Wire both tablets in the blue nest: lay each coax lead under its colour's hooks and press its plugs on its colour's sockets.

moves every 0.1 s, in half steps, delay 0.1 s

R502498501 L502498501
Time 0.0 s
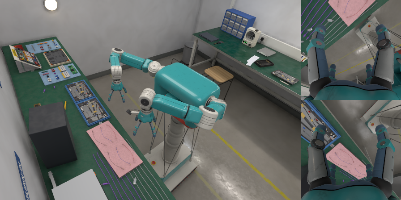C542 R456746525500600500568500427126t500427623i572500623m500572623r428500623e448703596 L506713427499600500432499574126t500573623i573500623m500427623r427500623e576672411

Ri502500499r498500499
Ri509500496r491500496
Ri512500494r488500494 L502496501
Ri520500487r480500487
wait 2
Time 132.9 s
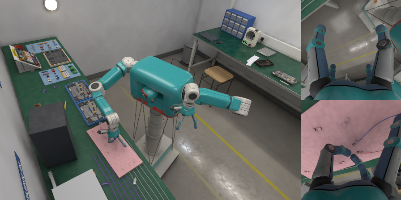C542 R456788458500600500552500586003t500492611i596500608m500508611r404500608e421731521 L561712442499600500420500559126t500573623i573500623m500427623r427500623e631680443

R474524519
R490520507
R498510503
R502502501
hold
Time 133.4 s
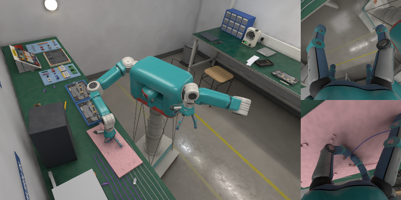C542 R450794461500600500552500585003t500492611i596500608m500508611r404500608e417734525 L561712442499600500420500559126t500573623i573500623m500427623r427500623e631680443

Rt500504500m500496500
Rt500505500m500495500
Rt500505500m500495500
Rt500501499i499500501m500498498r501500501
R500496500t500501499i498500502m500497498
R492496497r502500501
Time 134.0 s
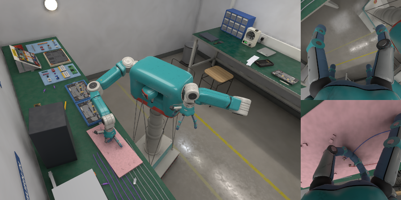C542 R450794461500600500552500585000t500496612i596500609m500505612r404500609e417734525 L561712442499600500420500559126t500573623i573500623m500427623r427500623e631680443

R485496494t500502499
R484496498r501500501
R487498505r501500501
R493500507t500499499m500500499r501500501
Rt500495500i501500499m500505500r499500499
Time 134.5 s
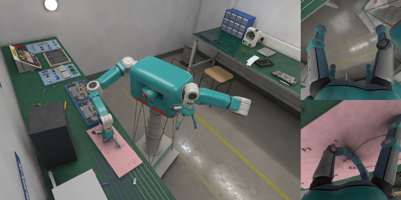C542 R446794461500600500552500585000t500496611i594500610m500504611r406500610e416733526 L561712442499600500420500559126t500573623i573500623m500427623r427500623e631680443

Rt500492500i502500498m500508500r497500498
Rt500493500m500508500
Rm500505500
R500498500i503500497
Rr499500499
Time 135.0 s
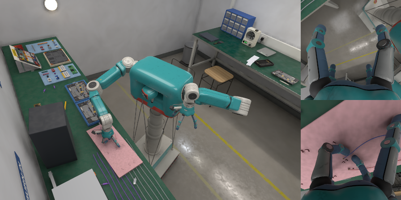C542 R446794461500600500552500585011t500488611i594500610m500512611r405500609e416734526 L561712442499600500420500559126t500573623i573500623m500427623r427500623e631680443

R503498500
R507498497r498500498
R512498494
R513498495
R511500495
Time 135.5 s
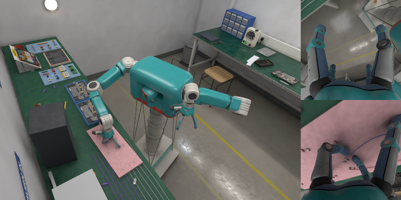C542 R447795460500600500552500585012t500487611i594500610m500513611r405500610e417734525 L561712442499600500420500559126t500573623i573500623m500427623r427500623e631680443

hold
R503500500m500500501
Rt500500501
hold
Rt500503501i502500498m500497501
Rt500504500m500495500
Rt500505500m500495500
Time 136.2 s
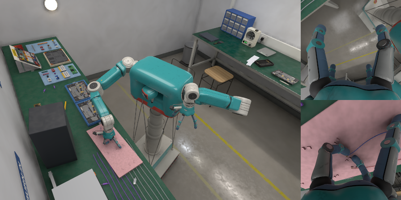C542 R449794459500600500552500585008t500490611i594500610m500511611r405500610e418734524 L561712442499600500420500559126t500573623i573500623m500427623r427500623e631680443

Rt500505500m500495500
Rt500505500m500495500
Rt500505500m500495500
Rt500501499i502500498m500498499r499500499
Rt500503498i500500499m500495497r501500500
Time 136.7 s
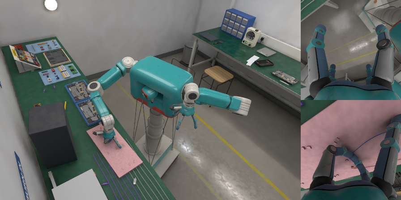C542 R449794459500600500552500585000t500496611i594500610m500505611r405500610e418734524 L561712442499600500420500559126t500573623i573500623m500427623r427500623e631680443

Ri497500502m500495496r503500503
R500492500i496500503r505500504
R500484500i496500503r505500504
Rr505500504
R500494503r504500503
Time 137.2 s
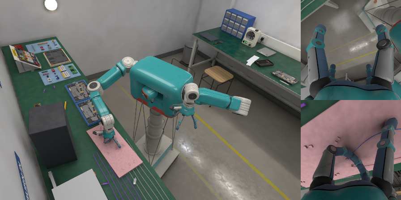C542 R449793459500600500552500585000t500496611i587500616m500505611r410500614e418733524 L561712442499600500420500559126t500573623i573500623m500427623r427500623e631680443

Ri501500499
hold
hold
R497462508492500487500
R492426519486500475500
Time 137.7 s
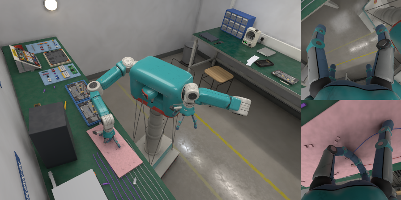C542 R449792459501600500552500585000t500496611i583500619m500505611r413500616e417733524 L561712442499600500420500559126t500573623i573500623m500427623r427500623e631680443

R479394544482500470500m500496497r499500499
R469380564482500470500t500502498i505500497
R468382558488502482500
R472398546r501500500
R468432548501502498500i504500497r502500501
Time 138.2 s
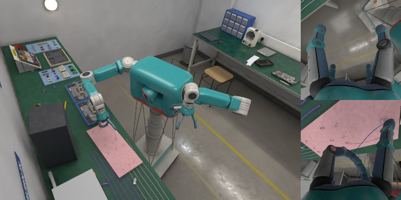C542 R442764471522597486553500585000t500496611i586500617m500505611r413500616e402725543 L561712442499600500420500559126t500573623i573500623m500427623r427500623e631680443

R458468566501502498500r503500501
R445490591500504500500
R435496608500506500500
R430498615500506500500
R428498618500506500500
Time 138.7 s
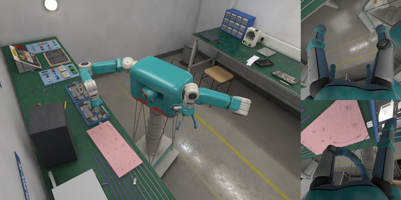C542 R426758497521596485557500582000t500495611i587500616m500505611r416500617e392719573 L561712442499600500420500559126t500573623i573500623m500427623r427500623e631680443

R427498620500506500500
R427498620503506500500
R427496620503506500500r499500500
R425496619500506500500i503500498
R428498618500506500500
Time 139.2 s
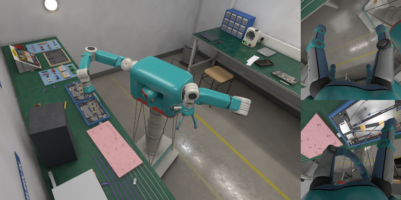C542 R408758526521596484561500579000t500495611i587500616m500505611r415500617e396708603 L561712442499600500420500559126t500573623i573500623m500427623r427500623e631680443

R428498618502506501500
R426496617502506501500
R425496619500506500500
R425496619499506502500e553436523
R428496618500506503500
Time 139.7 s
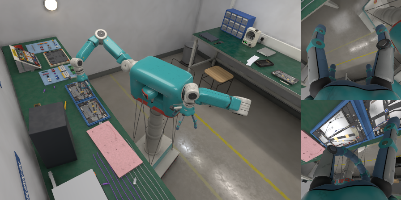C542 R388758558520596483566500575000t500495611i589500614m500505611r415500617e414682623 L561712442499600500420500559126t500573623i573500623m500427623r427500623e631680443

R435498608502504501500
R441498600500504500500
R449498586500504500500
R456498572
R465506556502502501500
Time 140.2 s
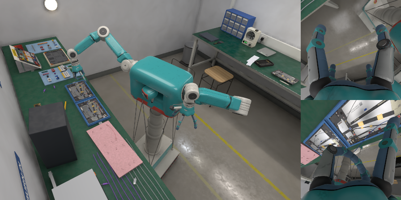C542 R372758584519596481570500572000t500495611i590500614m500505611r415500617e420676625 L561712442499600500420500559126t500573623i573500623m500427623r427500623e631680443

R474514543
R484526530
R490536517
R505540496
R518538481
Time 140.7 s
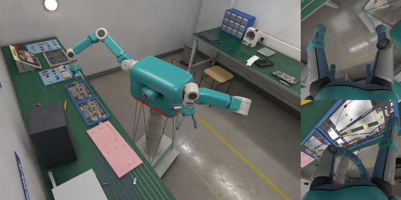C542 R367766593518597482570500571000t500495611i590500614m500505611r415500617e417680625 L561712442499600500420500559126t500573623i573500623m500427623r427500623e631680443

R522546466
R516554457
R511558454502502501500
R509558457505502503500
R510552465514500512500
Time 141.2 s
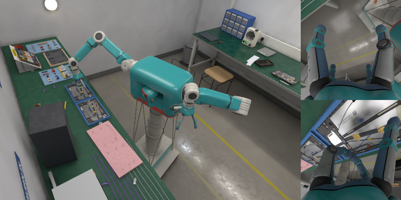C542 R371780582517597483571500571000t500495611i590500614m500505611r415500617e412687623 L561712442499600500420500559126t500573623i573500623m500427623r427500623e631680443

R511548471520500519500
R511540478521500522500
R508530486519500521500
R502514494512500514500
hold
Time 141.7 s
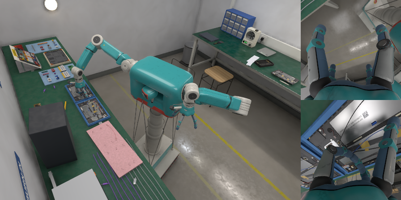C542 R373790577501600500570500571000t500495611i590500614m500505611r415500617e408693622 L561712442499600500420500559126t500573623i573500623m500427623r427500623e631680443

R500498500
hold
hold
R502504501
R502512504
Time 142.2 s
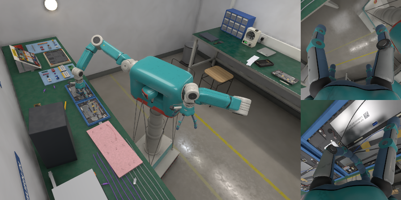C542 R372791577500600500570500571000t500495611i590500614m500505611r415500617e408693622 L561712442499600500420500559126t500573623i573500623m500427623r427500623e631680443

R502514504
R500510503
R500506500
hold
hold
